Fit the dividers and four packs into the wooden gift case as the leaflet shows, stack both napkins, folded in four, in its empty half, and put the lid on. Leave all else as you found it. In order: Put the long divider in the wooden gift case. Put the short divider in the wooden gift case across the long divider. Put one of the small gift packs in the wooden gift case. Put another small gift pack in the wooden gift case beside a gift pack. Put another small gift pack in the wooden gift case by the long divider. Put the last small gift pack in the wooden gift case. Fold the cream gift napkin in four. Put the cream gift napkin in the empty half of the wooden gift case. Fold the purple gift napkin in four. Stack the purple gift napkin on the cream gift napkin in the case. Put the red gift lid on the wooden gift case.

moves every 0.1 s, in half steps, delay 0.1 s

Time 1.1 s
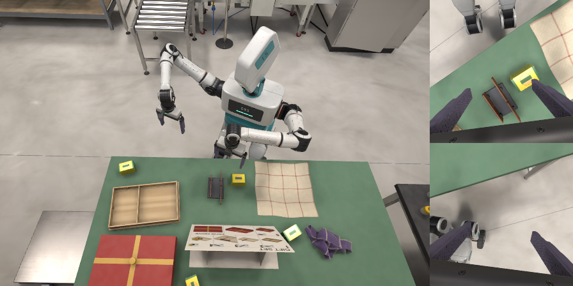C558 R444774447500600500410500543128e442701522 L524765387500600500590500457128e598710385

hold
R500496500 L500496500
R500488500e500488500 L500488500e500488500
R500476500e500474500 L500476500e500474500
R500466500e500464500 L500466500e500464500
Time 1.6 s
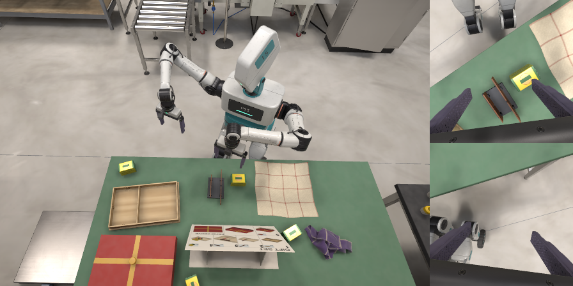C558 R444772447500600500410500543128e442700522 L524763387500600500590500457128e598709385

R500456500e500460500 L500456500e500460500
R500448500e502456500 L500446500e498456502
R500452500e502458500 L500452500e500456502
R500460500e500460500 L500460500e500460500
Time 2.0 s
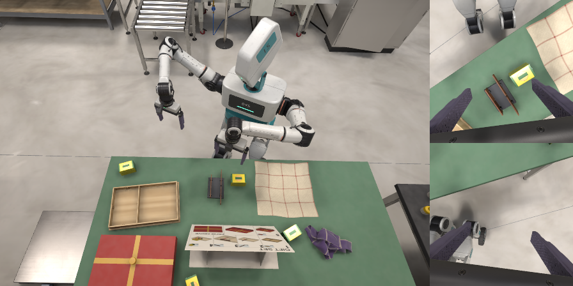C558 R444762447500600500410500543128e442691522 L524753387500600500590500457128e598700385

R500462500e500460500 L500462500e500460500
R500460500e500460500 L500460500e500460500
R500462500e500460500 L500462500e500462500
R500462500e500460500 L500462500e500462500
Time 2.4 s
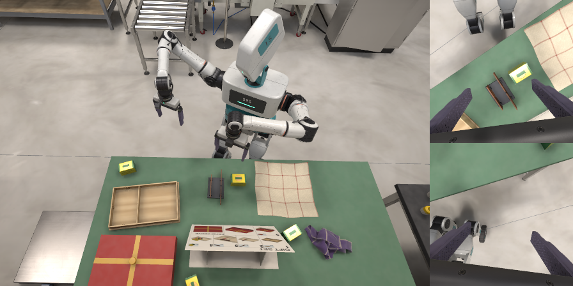C558 R444753447500600500410500543128e442682522 L524744387500600500590500457128e598691386

R500460500e500460500 L500462500e500460500
R500458500e500460500 L500460500e500460500
R500460500e500460500 L500460500e500460500
R500464500e500462500 L500462500e500460500
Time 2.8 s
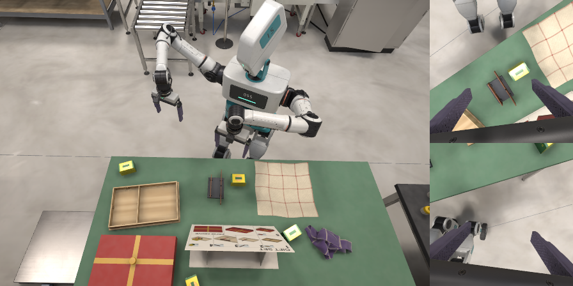C558 R444744447500600500410500543128e442674522 L524735387500600500590500457128e598682386

R500464500e500462500 L500462500e500462500
R500462500e500462500 L500462500e500462500
R500462500e500462500 L500462500e500462500
R500464500e500462500 L500464500e500462500
